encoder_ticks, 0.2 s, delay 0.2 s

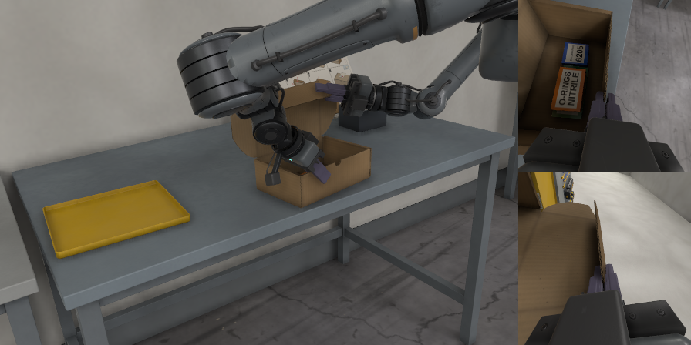R joints 59 55 -112 99 54 13 -40, 545 -149 995, 66 72 21, -37 6 93, 6. L joints 68 33 -96 92 -44 13 42, 440 0 841, -14 -66 -74, -97 23 -1, 7. Torso joints 421. Base. Camera -137 846 1264, 62 -69 -37, -76 -65 -6
2718,2672,773,3177,2658,2201,1589,6,2826,2425,961,3096,1547,2191,2528,7,421,0,0,2048

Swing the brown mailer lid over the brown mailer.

2679,2620,784,3086,2741,2266,1537,0,2826,2424,960,3092,1544,2196,2525,6,421,0,0,2048
